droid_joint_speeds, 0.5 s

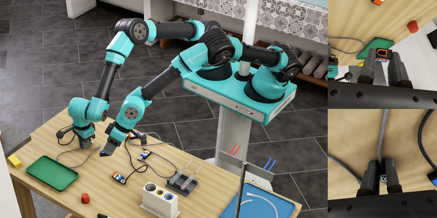R joints 2 62 71 -27 50 -153, 769 -281 14, -1 0 -100, -19 -98 0, 15. L joints -23 63 76 -45 20 -3, 818 -81 136, 49 -24 -84, 79 53 31, 24. Camera 1722 921 1362, -61 -50 -61, -63 77 0

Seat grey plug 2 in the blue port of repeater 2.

[-0.05, -0.13, -0.08, 0.19, 0.14, 0.03, 1.00, -0.07, 0.01, 0.00, -0.43, 0.15, 0.09, 1.00]
